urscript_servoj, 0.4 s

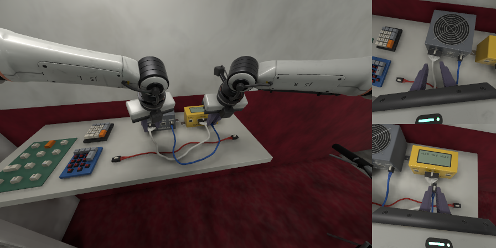R joints 114 39 -106 104 -98 70 63, 568 -157 78, 49 4 -87, 8 -100 -1, 13. L joints 121 15 -114 95 -91 79 102, 553 90 83, 46 21 -86, 43 -90 1, 36. Torso joints 202. Base. Head -6 37. Camera 157 -9 385, 80 -8 -60, -10 -100 0
servoj([1.9895, 0.6856, -1.8549, 1.8225, -1.7168, 1.2186, 1.1050]) # right
rq_move(228) # right
servoj([2.1084, 0.2609, -1.9816, 1.6500, -1.5947, 1.3782, 1.7787]) # left
rq_move(183) # left
set_torso([0.202])
set_base([0.000, 0.000, 0.0000])
set_head([-0.0974, 0.6450])

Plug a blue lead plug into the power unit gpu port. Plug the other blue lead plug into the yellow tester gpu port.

servoj([1.9570, 0.4913, -1.8431, 1.7120, -1.7237, 1.2193, 1.1953]) # right
rq_move(255) # right
servoj([2.1418, 0.3265, -2.0156, 1.7351, -1.5493, 1.4806, 1.9912]) # left
set_torso([0.204])
set_base([0.000, 0.000, -0.0002])
set_head([-0.0976, 0.6439])
